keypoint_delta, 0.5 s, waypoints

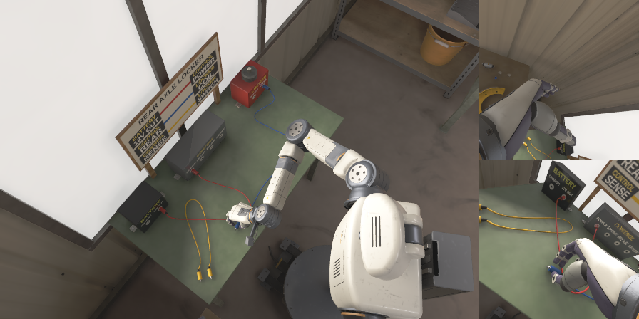R -62 1489 378, -6 100 -7, -89 -2 46, 17, tips 16 32 123, 23 64 124, 6 64 124, -10 40 65, -22 39 59. L -141 895 -29, -69 29 66, 55 -39 74, 96, tips 15 12 123, 21 -106 124, 4 -106 125, -13 -107 122, -28 -104 102. Base. Camera 2265, -3 92 40, 100 4 0

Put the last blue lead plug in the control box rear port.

R501511504503501497495501502t499497501i501501501m500501500r500500501l500500501 L500500500 B500500500
